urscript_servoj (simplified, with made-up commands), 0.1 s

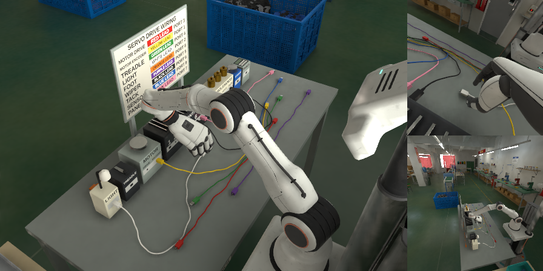R joints 15 49 71 -60 112 135, 584 -269 63, 3 -26 -97, -100 -9 -1, 25, tips 21 34 177, 22 99 178, 9 62 105, -14 57 93, -31 56 85. Torso joints 516. Base. Camera -9 609 1095, 40 -62 -67, -84 -54 -1
servoj([0.2586, 0.8627, 1.2383, -1.0436, 1.9513, 2.3536])
rq_move(208)
set_thumb([0.021, 0.034, 0.177])
set_index([0.022, 0.099, 0.178])
set_middle([0.009, 0.062, 0.105])
set_ring([-0.014, 0.057, 0.093])
set_little([-0.031, 0.056, 0.085])
set_torso([0.516])
set_base([0.000, 0.000, 0.0000])

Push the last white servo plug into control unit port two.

servoj([0.2617, 0.8698, 1.2447, -1.0402, 1.9228, 2.3692])
rq_move(217)
set_thumb([0.021, 0.040, 0.177])
set_index([0.021, 0.094, 0.178])
set_ring([-0.015, 0.057, 0.094])
set_little([-0.030, 0.056, 0.085])
